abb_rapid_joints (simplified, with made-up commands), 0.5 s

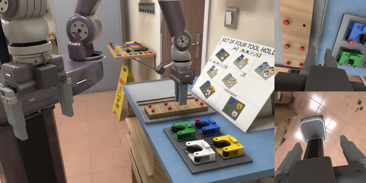R joints -7 -5 23 127 0 35 7, 311 -159 230, 0 0 -100, 0 -100 0, 94. L joints 30 21 39 100 2 19 18, 354 359 87, 1 0 -100, 76 -65 1, 24. Torso joints 784. Base. Camera 706 -377 444, -56 74 -37, 81 59 -4
T_ROB_R: MoveAbsJ [-6.7,-4.7,23.0,126.9,0.1,34.9,6.6], v10, fine, tool0;
T_ROB_R: g_MoveTo 94.0;
T_ROB_L: MoveAbsJ [30.3,21.1,39.2,100.0,1.6,19.0,17.5], v10, fine, tool0;
T_ROB_L: g_MoveTo 24.4;
Set_torso [784.4];
Set_base [0.0,0.0,0.0];

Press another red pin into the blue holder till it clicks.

T_ROB_R: MoveAbsJ [-6.7,-4.7,23.0,126.9,0.0,34.9,6.7], v10, fine, tool0;
T_ROB_L: MoveAbsJ [38.3,20.3,43.5,104.0,1.1,11.9,10.0], v150, fine, tool0;
